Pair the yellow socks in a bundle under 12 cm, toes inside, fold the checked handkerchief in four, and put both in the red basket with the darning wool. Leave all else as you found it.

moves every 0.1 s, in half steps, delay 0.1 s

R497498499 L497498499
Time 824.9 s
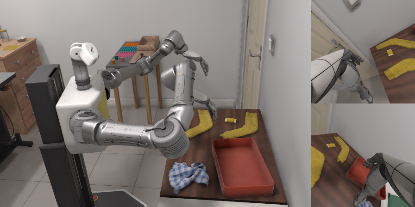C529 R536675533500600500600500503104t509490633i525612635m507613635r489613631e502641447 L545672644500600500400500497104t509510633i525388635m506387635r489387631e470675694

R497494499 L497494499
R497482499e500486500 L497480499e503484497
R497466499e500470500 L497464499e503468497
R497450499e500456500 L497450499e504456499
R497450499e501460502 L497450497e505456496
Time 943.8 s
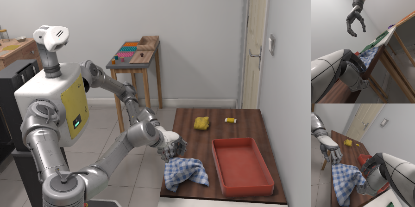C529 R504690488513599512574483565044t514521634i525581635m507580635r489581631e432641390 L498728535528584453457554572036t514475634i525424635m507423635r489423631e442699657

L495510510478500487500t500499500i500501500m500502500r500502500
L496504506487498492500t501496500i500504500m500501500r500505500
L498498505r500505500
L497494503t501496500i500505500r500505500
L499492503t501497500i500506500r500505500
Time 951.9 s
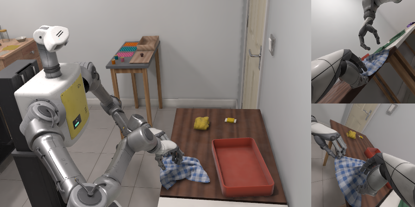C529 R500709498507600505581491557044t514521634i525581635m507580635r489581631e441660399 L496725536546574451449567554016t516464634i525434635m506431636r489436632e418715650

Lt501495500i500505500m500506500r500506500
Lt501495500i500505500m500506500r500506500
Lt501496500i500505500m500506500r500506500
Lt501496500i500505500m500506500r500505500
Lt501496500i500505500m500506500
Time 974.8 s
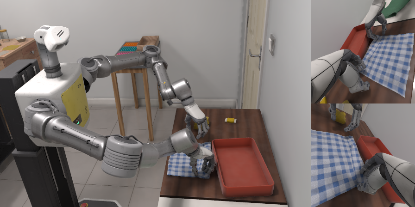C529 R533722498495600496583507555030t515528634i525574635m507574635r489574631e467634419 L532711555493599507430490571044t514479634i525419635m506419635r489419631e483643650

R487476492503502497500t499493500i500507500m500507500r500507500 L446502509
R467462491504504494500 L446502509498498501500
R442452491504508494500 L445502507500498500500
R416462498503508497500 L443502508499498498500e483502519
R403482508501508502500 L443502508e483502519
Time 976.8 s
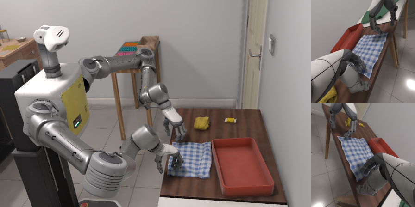C529 R498718500494600497589507546044t514521634i525581635m507581635r489581631e456639407 L507717558495600505429493570044t514479634i525419635m506419635r489419631e473649660

R494534502t500502500i500498500m500498500r500499500 L497536497499500498500t500499500i500501500m500502500r500501500
R486526503502500495500t500501500i500499500m500499500r500496500 L489526500496500495500t501496500i500504500m500504500r500504500
R477516502507500489500t500506500i500497500m500499500e481536488 L480514503492500490500t500495500i499502500m500501500
R477508502511500479500t500501500i500499500m500499500r500499500e464550477 L476508504483500483500t500500501m500501500r500501500
R478510499515500471500t500501500i500499500r500498500e447572472 L478510504477500477500t500501500r500501500
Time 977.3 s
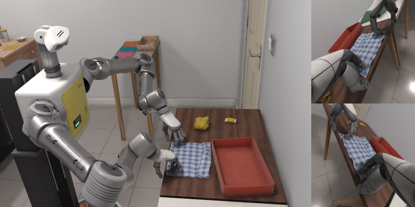C529 R496724501499600500589501546039t514524634i525579635m507580635r489578631e454647407 L505724558500600501429499570038t514476634i525422635m506422635r489423631e471657661

R481512500517500466500t500508498i500495499m500497499r500495500e436584470 L482512504473500473500t500494499i500504500m500503500r500504500
R481512500519500463500t500501500i500499500m500499500r500499500e431584474 L482512504473500472500t500498500i501500500m500501500r500501500
R483512500519500463500t500502500i500499500r500499500 L483512506471500472500t500498500i501500500r500501500
R483512500519500465500t500507499i500495499m500498500r500498500 L482512504471500472500t500502500i501500500r500498500
R483514500519500465500t500498500i500500501m500499500r500502500 L484514504470500470500t500501500i500501500
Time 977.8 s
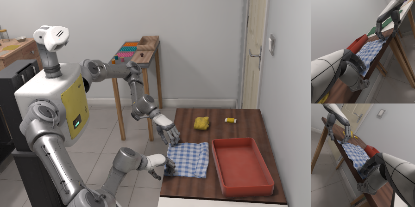C529 R493726502529595514584468543034t515527634i525577635m507578635r489576631e439666400 L502726558523595477433532567036t515474634i525422635m506423635r489424631e452672670

R483514500519500463500i500501501m500498501 L484514502470500470500
R483514500519500463500t499494501r500503500e421572499 L484512502473500472500
R483514500517500466500t500500501i500497500r500498500e429562502 L484512504473500473500t500499500i500501500m500501500r500501500
R487512500514500474500t501504500i500493499m500495499r500495500 L489510504479500478500t501496500i500504500m500504500r500504500
R492508501510500481500t501505500i500493499m500493499 L491508505486498484500m500504500
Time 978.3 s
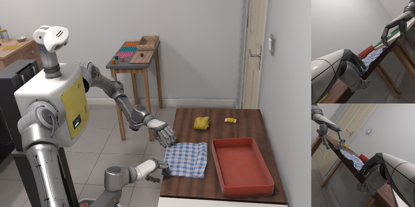C529 R490728502555579528570438536035t515526634i525576636m507578636r489576631e419685398 L499728558543579456444562556035t514474634i525424635m506423635r489423631e421696668

R496502501t501505500i500493499m500498499r500495500 L496502501i500505500m500505500r500504500
R497500503i500494499r500495500 L497498499497500497500t500497500i500504500m500505500r500504500
R499496504500498500500t500503501i500494500r500495500 L499494498i500504500m500500499r500504500
R499494504t501503500m500501500r500495500 L497494497t500497500i500505500r500504500
R499492503t501504500i500494500r500495500 L497492497t500497500i500505500m500499500r500504500
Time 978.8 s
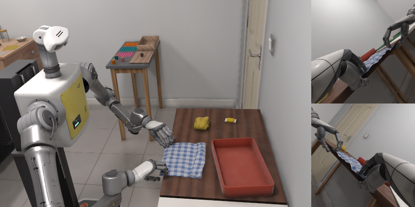C529 R490728503560574531566433534024t516532635i525569636m507575635r489568631e414689399 L498728558548574453447567552026t515469634i525430635m506426635r489430631e408706663

R499492503t501505499i500493499r500495500 L497490497i500505500r500504500
R499490503t501504500i500494500r500495500 L499490496t500497500i500505500m500499500r500504500
R499490504t501504500i500495500r500495500 L499490496t500497500i500505500m500499500r500504500
R501490504i500495500r500495500 L501490497t500497500i500505500r500504500
R501492502t501504500i499494500r500495500 L501490497t500497500i500505500r500504500
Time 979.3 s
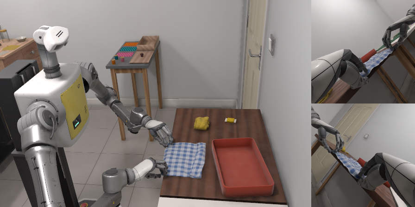C529 R490726504559574531566433534013t517539634i525561636m507576635r489560631e415688399 L498726557548574453447567552018t516465634i525438635m506424635r489436631e410705663

R503492501i499494500r500495500 L501492497t500497500i500505500r500505500
R503492501t501504500i500494499r500495500 L499492498t500497501i500505500r500505500
R501492502t501504500i500494498r500495500 L499492498t500497501i500506500r500505500
R499494503i500496499 L499494498t501496500i499506499r500505500
Rt501505500 L499496498t501494500r500505500
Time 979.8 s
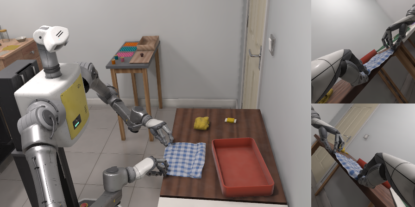C529 R491725504559574531566433534006t517542635i525553635m507576635r489552631e416688399 L499724556548574453447567552010t517461635i525446636m506424635r489444631e412703664

Rt501505500 Lt501494500r500504500
Rt501506500 Lt501494500
Rt501506498m500499500r500507500 Lt501493499
Rt502514495i497492497m500496499r500506500 Lt501493498i499503499m500502500r500494500
Rt502521491i496487494m500493498 Lt502486495i498505498m500504499
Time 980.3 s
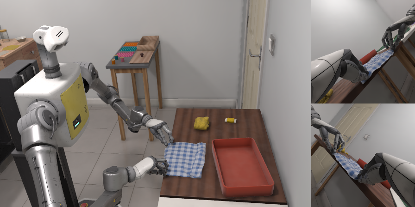C529 R491725504560574531566433534003t518545635i526555636m507575635r489554631e416688399 L499724556548574453447567552005t517456636i525446636m506424635r489448631e413703664

Rt502522491i496486494 Lt502479491i497509495m500506498
Rt502520491i496485494 Lt502482493i498509496
Rt502519492 Lt501493497i499505497m500499500
Rt502518492 Lt500499499i500504499m500497501
Rt502518492i494486494 Li499503499
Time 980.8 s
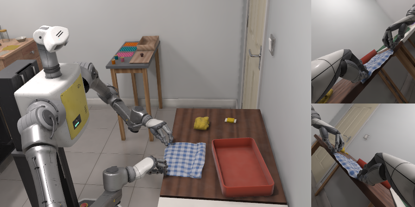C529 R491725504560574531566433534000t518550634i528554636m507569633r489557631e416688399 L499724556548574453447567552001t518453634i526443636m506428634r489442631e413703664

Rt502518492
Rt502518492 Lt500502500i500501500m500500501r500501500
Rt502519492 Lm500503501r500502500
Rt502518492 Lm500504500
R499496498t501516493i495487494r500501500 L499498503t499508500i500491500m500509500r500493500
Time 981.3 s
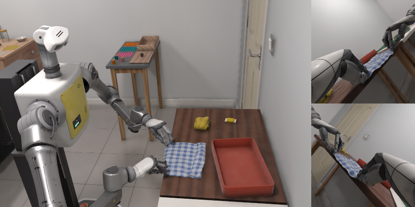C529 R491725504560574531566433534000t519550633i528555636m507569633r489557631e416688399 L499724556548574453447567552004t517456634i526444636m506428635r489444631e413703664

R497494499t499503498i497496498m500503501r500507501 L499496503t498511500i500491499m500504500r500491500
R495494498t497483501i498513501m500508502r500513500 L497494503t498513500i500486500m500498500r500491499
R495492498501500497500t496474501i497519500m500510502r500517500 L495492504499500498500t498511500i499487500m500492500r500490500
R494490496t496475501i500520500m500508501r500511499 L494490506t498511500i499488500m500490500r500489500
R494488496i499514499r500511500 L494488506497500499500t499509500i499491499m500490500r500488501
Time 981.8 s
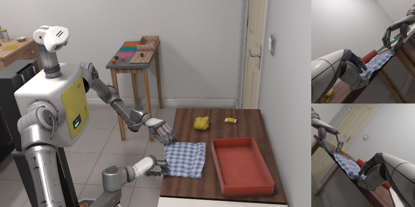C529 R490723504560574531565432534025t515532634i526569636m507577635r489572632e416687399 L498723557548574452448568552027t515471634i525428636m506428635r489431631e412703665

R492490495501500497500 L496488508m500494500r500491500
R492488495 L495488508497500499500i500497500
R492488495 L494488506
R492488496501500497500 L494488506499500496500
R492488496e499492496 L496488508
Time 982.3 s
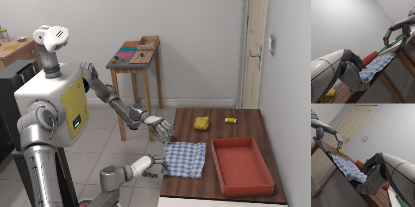C529 R489720503561573532564431534041t514522634i525579635m507580635r489580632e414686397 L497720559548573451448569551042t514478634i525420635m506421635r489420631e410702666

R492488495e498490494 L495488508
R494488494501500497500e498490494 L494488506497500499500
R494490496 L494488506
R494490496 L495490504
R495492498 L495492504499500498500
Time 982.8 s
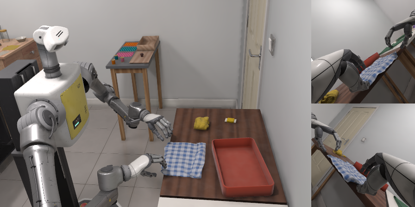C529 R487718501563571532563430533041t514522634i525579635m507580635r489580632e413684396 L497718561550571450450570550042t514478634i525420636m506421635r489420631e407701666

R495494498 L497494503
R497496499501500497500
hold
L498498501
R498498501
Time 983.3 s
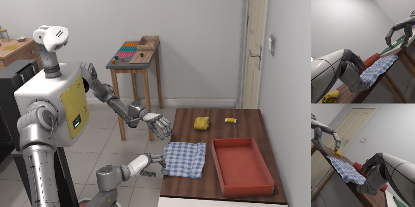C529 R487717501563570533562429532041t514522634i525579635m507580635r489580632e412684395 L496717561550571450450571550042t514478634i525420636m506421635r489420631e406701667

R500500500 L500500500
R509508501499500503500 L505510496
R520520503498500505500 L512520491503500503500
R531530504498500505500 L521530486504500505500e538500495
R533536503498500505500 L524536485506500504500e540504492
R527536503498500505500 L519538489503500503500e522512486
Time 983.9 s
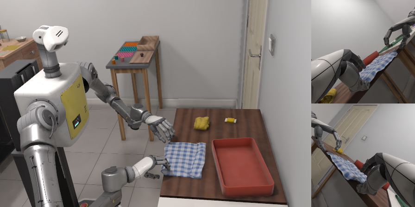C529 R492722501561573532565431533041t514522634i525579635m507580635r489580632e414685397 L500722559549573451449569551042t514478634i525420636m506421635r489420631e409702666

R516534503 L510534492e507516485
R506528500 L503528497501500502500e495518485
R498522501 L498522501
R494512500499500498500 L494512502500500500500
R485504501501500497500 L491504503499500496500
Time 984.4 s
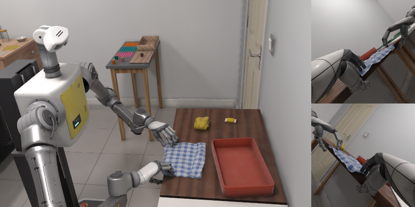C529 R495729502560574531566433534042t514522634i525580635m507580635r489580632e416688400 L502729558547574452447567552042t514478634i525420636m506420635r489420631e411706662

R479502501502500495500 L486502503496500495500
R475502501502500495500 L484502504496500495500
R479502501502500495500m500498500e489506500 L484502504497498497500
R483502500 L489502504
Ri500498500 L494502502497500499500i500502499m500502499
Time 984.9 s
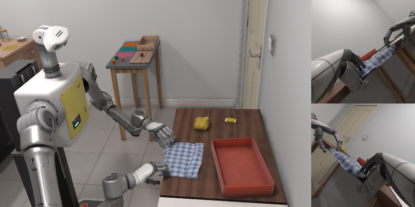C529 R490730502563571532563429532043t514522634i525581636m507581636r489580632e412691400 L499730559550571451449570550043t514478634i525419636m506419636r489420631e402711657

R496500501500500500500m499497500 Lm500503499
Rm499497499
Ri500497499 Li500502500
Rm500497499 Li500502500m500504500
hold
R506498504 L504496494i499503500
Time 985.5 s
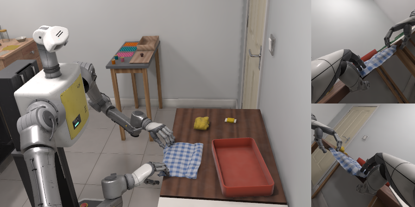C529 R490730502563570532563429532042t514522634i525580635m506580635r489580632e412691400 L499730559551570450450571549043t514478634i525420635m506419635r489420631e399712656

R514494510t500502500r500499500 L510494488t500499500i500502500m500502499r500501500
R522490513t501505499i500497500m500496500r500495500 L516490486t501496500i500503500m500499500r500504500
R523488515t501506500i500497501m500496501 L518488485i500504500m500498500r500505500
R513486512i500497501m500496501r500495500 L511484490t501496500r500505500
R504484505t501503500i500496500m500495500r500494500 L502484495t501496500i500504500r500505500
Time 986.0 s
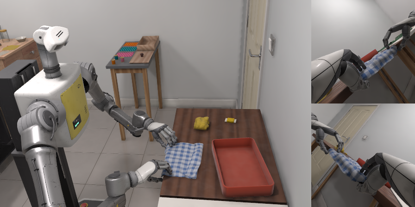C529 R494729505563571532563429532034t515526634i525577635m506576635r489576632e415692401 L502729556550570450450571549038t514475634i525424635m506420635r489423631e405711657

R498484501t500499500i500494500m500494500 L496484501i500504500r500505500
R496486499i500494500m500494500r500494500 L496486501t501497500i500504500r500505500
R495486498i500495500m500495500r500494500 L497486503t501497500i500504500r500505500
R495486498i500494500m500494500r500494500 L497488503t501497500i500504500r500505500
R495490498i500494500m500494500r500494500 L495490504t501497500i500504500r500505500
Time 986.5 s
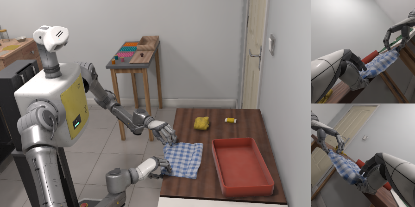C529 R494725505563571532563429533026t515526634i525569636m506568636r489568632e416691401 L502725556550570450450571550030t515471634i525430635m506420635r489431631e408709659

R495494498i500494500m500494500r500494500 L494494502t500497500i500504500r500505500
R495498498i500494500m500494500r500494500e501494497 L495496504t500497500i500504500r500505500
R493500498i500494500m500494500r500494500e501494497 L495500504t500497500i500504500r500505500
Ri500494500m500494500r500494500 L495502504t501497500i500504500r500505500
R495502498i500494500m500494500r500494500 L494502502t501497500i500504500r500505500
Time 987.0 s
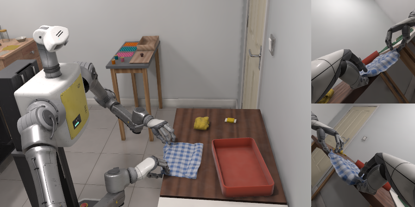C529 R493724505563571532563429532017t515526634i525560636m506558636r489558632e416689400 L501724557550570450450571549022t516466634i525436635m506420635r489439631e408708660

R495500498i500494499m500494499r500495499 L495500504t501497500i500504500r500505500
R495502498t501507499i499497499m500498499 L495500504t500497500i500505500r500505500
R495500498t502518497i498493497m500497498 Lt500497500i500505500r500505500
R495500498t503526493i497489495m500495497 L496500501t500497500i500505500
Rt502525492i497488495m500493497 L496500501t500497500i500505499
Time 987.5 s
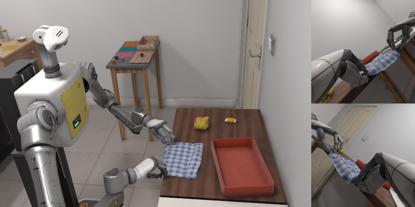C529 R492725504563571532563429532003t516533633i524552635m506552635r489552631e415689400 L500725558550570450450571549014t517462634i525443636m506420635r489447631e406708660

R497500499t502522492i497487495m499492497 Lt500497500i500505499
Rt502523492m499492496 L498500501t501496500
Rt502523491i497485493m499492496
R498502501t502523491 Lt501495500
Rt502523491 Lt501494500
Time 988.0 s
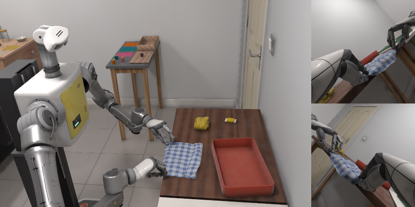C529 R492725504563571532563429532000t516537633i523551635m506551635r489552631e414689400 L500725558550570450450571549011t517459635i526446636m506420635r489448631e405708660

Rt501519493i495490495 Lt501493499
Rt501519493 Lt501492499
Rt501519493i494490495 Lt501489497i498507498m500502500r500491500
Rt501519492i494490495 Lt502480492i496513495m500505499
Rt501518492 Lt504471487i494518492m500508498r500494500
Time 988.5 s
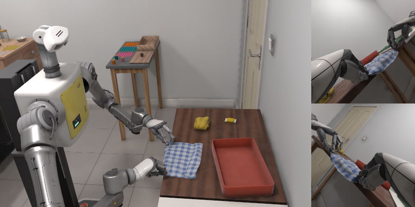C529 R492725504563571532563429532000t518543632i527549634m505551635r489552631e414689400 L500725558550570450450571549007t517457636i526445636m506422635r489442631e405708660

Rt501518492 Lt504470487
Rt501518493 Lt503472487
Rt501518493 Lt503474488i492516493
Rt501517493 Lt503475489m500501500
Rt501517493 Lt503476489
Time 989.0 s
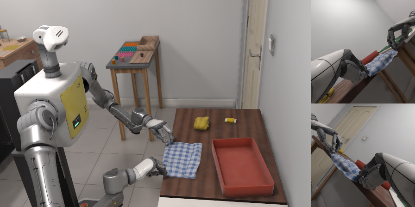C529 R492725504563571532563429532000t518544632i527549634m505551635r489552631e414689400 L500725558550570450450571549000t518451634i526441637m506428633r489441631e405708660

Rt501517493 Lt503476489i497524490
Rt501517493 Lt503475488
Rt501517493 Lt503474488
Rt501517493 Lt503475488i493521491
Rt501517493 Lt503476489r500501500
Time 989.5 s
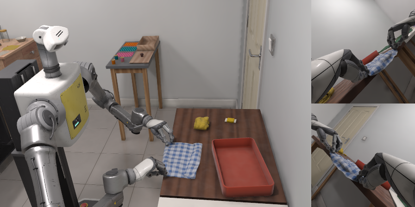C529 R492725504563571532563429532000t518545632i527549634m505551635r489552631e414689400 L500725558550570450450571549000t518450634i529443637m506429633r489441631e405708660

Rt501517493 Lt502477489
Rt501517493 Lt502477489
Rt501517493 Lt503476489
Rt501517493 Lt503476489
Rt501517493 Lt503476489
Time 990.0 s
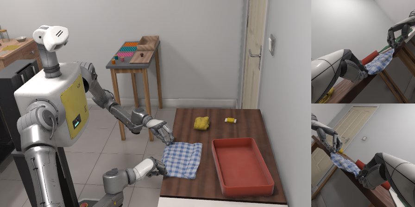C529 R492725504563571532563429532000t518545632i528549634m505551635r489552631e414689400 L500725558550570450450571549000t518451634i525440637m506429633r489442631e405708660

Rt501517493 Lt503476489
Rt501517493 Lt503476489i495524490
Rt501517493 Lt503476489
Rt501517493 Lt503476489
Rt501517493 Lt502477489i492522491
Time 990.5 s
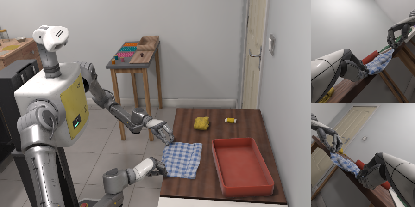C529 R492725504563571532563429532000t518545632i528550634m505551635r489552631e414689400 L500725558550570450450571549000t519449634i529442637m506429633r489442631e405708660

Rt501517492 Lt502477489i491521491
Rt501517492 Lt502478489
Rt501517493 Lt502477489
Rt501517493 Lt502477489
Rt501517493 Lt502477489
Rt501517493 Lt502478489
Rt501517493 Lt502478489
Rt501517492 Lt502477489
Rt501517492 Lt502477489
Rt501517492 Lt502477489
Rt501517493 Lt502477489
Rt501516493 Lt502477489
Rt501516493 Lt502477489
R500498500499500503500t501517493 L500494500503500501500t502477489
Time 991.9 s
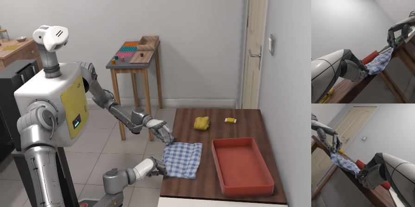C529 R492725504563571532563429532000t518545632i528550634m505551635r489552631e414689400 L500725558550570450450571549000t519449633i529441637m506429633r489442631e405708660

R502490499498500505500t501517493 L501488497506500504500t502477489
R507476502494500513500t501517493 L504474494510502509500t502477489
R510462503490498520500t501517492 L506460494514502516500t502477489e635388566
R510454503487498524500t501517492 L509452497520502520500t502477489
R511450502486498526500t501517492 L512452498523502522500t502477489
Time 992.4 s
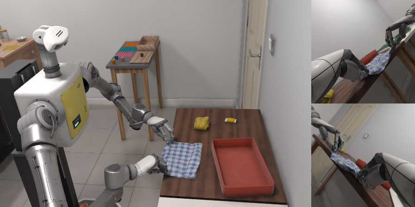C529 R493721504557577530568436535000t518546632i528550634m505551636r489552631e419685398 L501721557545576454446565554000t519449633i529441637m506429633r489442631e421696669

R509456501487498524500t501516493 L508458497519502518500t502478489
R503468501489498517500t501516493 L504468499516500514500t502478489
R500480500493500511500t501516493 L500480500510500509500t502478489
Rt501516493 Lt502478489
Rt501516493 Lt502478489
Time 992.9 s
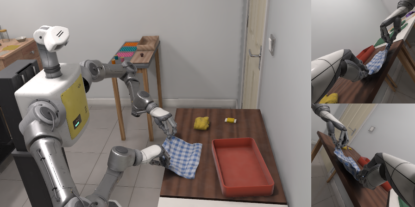C529 R494713504542588522577452542000t518546632i528550634m505551636r489552631e432670397 L503713557533588466438547563000t519449633i529441637m506429633r489442631e445671674

Rt501516493 Lt502478489
Rt501516493 Lt502478489
R500494500498500501500t501516493 L499492498503500501500t502478489
R500482500496500506500t501516493e522470501 L501482497506500504500t502477489
R504462501492500513500t501516493e541438502 L503462497510500511500t502477489
R507440502487500524500t501516493e562400507 L507440495519500518500t502478489
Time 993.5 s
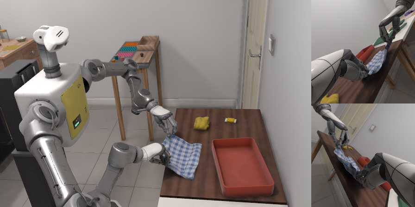C529 R495710504539590521579456543000t518546632i528550634m505551636r489552631e434668397 L503710557531590469437544564000t519449633i529441637m506429633r489442631e448668674

R508436504486500526500t501516493 L505436496522502520500t502478489e581368481
R503448501489500521500t501516493 L501448497519502517500t502478489e569358479
R500460500491500516500t501516493e521456505 L499460498513502512500t502478490e558352473
R501464502492498513500t501516493e527430511 L501464497510500511500t502478490e547352466
R501468502492498513500t501516493e533398516 L504464499510500511500t502478490e536360459
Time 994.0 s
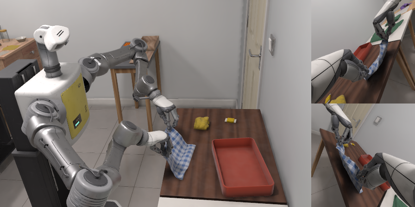C529 R495698504521597512585476546000t518546632i528550634m505551636r489552631e445648399 L503698557517597482433525570000t519449633i529441637m506429633r489442631e464638669

R503468501492500513500t501516493e530384519 L504466501512500510500t502478489e526382459
R503464501492500513500t501516493e521396522 L503462501512500510500t502478489e517390458
R501456502490500519500t501516493e518392527 L499456498516502515500t502478489e513378447
R501448502489500521500t501516493e513390531 L499448498519502518500t502478489e505366438
R499444503487500524500t501516493 L499442496521500518500t502478489e498370435
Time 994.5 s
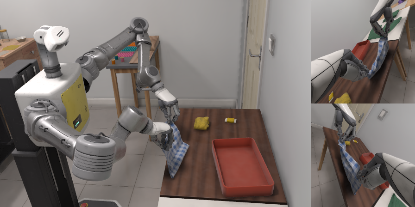C529 R496689505508600504587491548000t518546632i528550634m505551636r489552631e452622404 L504690557506600493431509572000t519449633i529441637m506429633r489442631e470607659

R495442504484500527500t501516493 L495438498524500519500t502478490e488368426
R486434509482500532500t501516493 L485432499528502524500t502478490e473348403
R479428512481500535500t501516493 L480426503531502527500t502478490e458342385
R470432511481500535500t501516493 L474428503530500525500t502478489e457376399
R468442512482500532500t501516493 L469440503527500522500t502478489e474428433
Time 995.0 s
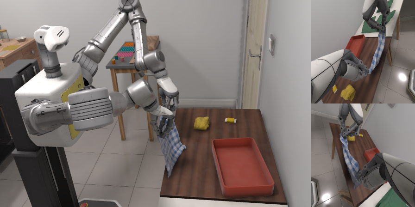C529 R492673506482598490586521547000t518546632i528550634m505551635r489552631e453593416 L501674559485598515433479571000t519448633i529441637m506429633r489442631e464571640

R474460510485498524500t501516493 L471460502521500518500t502478489e492472467
R484478508490498514500t501516493 L479476501515502512500t502478490e503494486
R491492503496500508500t501516493 Lt502478490e505502492
Rt501516493 Lt502478490
Rt501516493 L497498499501500502500t502478489
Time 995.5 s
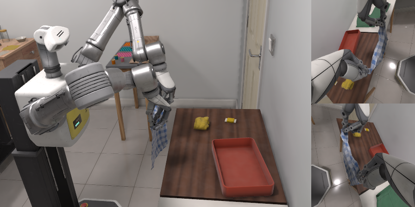C529 R487666507467593482581537545000t518546632i528550634m505551635r489552631e452581425 L496666560475593527436463568000t519448633i529440637m506429633r489442631e460562632

Rt501516493 Lt502479489
Rt501516493 Lt502479489
Rt501516493 Lt502479490
Rt501516493 Lt502478490
Rt501516493 Lt502478490
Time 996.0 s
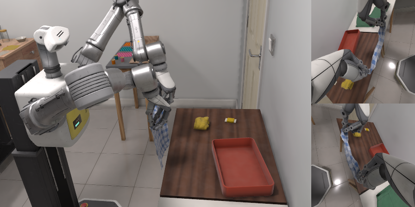C529 R487666507467593482581537545000t518546632i528550634m505551635r489552631e452581425 L496666560474593527436463568000t519448633i529441637m506429633r489442631e460562632

Rt501516493 Lt502478490
Rt501516493 Lt502478489
Rt501516493 Lt502479489
Rt501516493 Lt502479489
Rt501516493 Lt502478490
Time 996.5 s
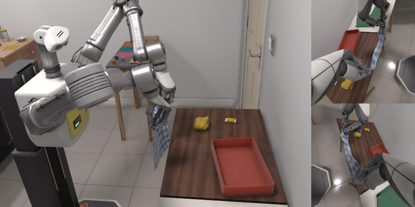C529 R487666507467593482581537545000t518546632i528550634m505551635r489552631e452581425 L496666560474593527436463568000t519448633i529441637m506429633r489442631e460562632

Rt501516493 Lt502478490
Rt501516493 Lt502478490
Rt501516493 Lt502478489
Rt501516493 Lt502479489
Rt501516493 Lt502479489
